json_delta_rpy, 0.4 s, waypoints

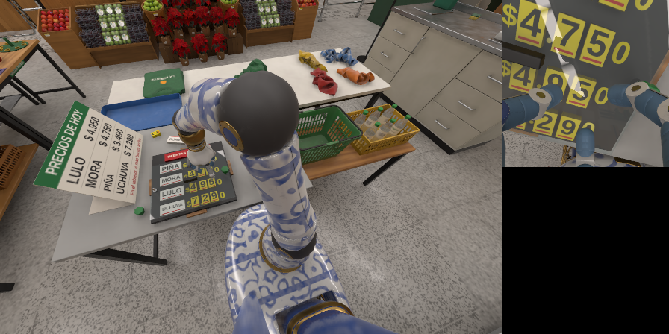R 403 189 100, 0 0 -100, -22 -98 0, 45, tips 0 -31 147, 26 15 146, -26 15 146. Base. Camera 7 130 669, 52 -17 -84, -30 -95 0

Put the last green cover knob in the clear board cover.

{"arm": {"position": {"x": -7.9, "y": 45.9, "z": 1.2}, "rotation": {"roll": -0.3, "pitch": 0.1, "yaw": 41.6}, "thumb": {"thumb_x": 0.0, "thumb_y": -0.1, "thumb_z": 0.0}, "index": {"index_x": 0.1, "index_y": 0.1, "index_z": -0.1}, "middle": {"middle_x": -0.1, "middle_y": 0.0, "middle_z": -0.1}}, "base": {"forward": 0.0, "left": -0.2, "turn_left": 0.0}}
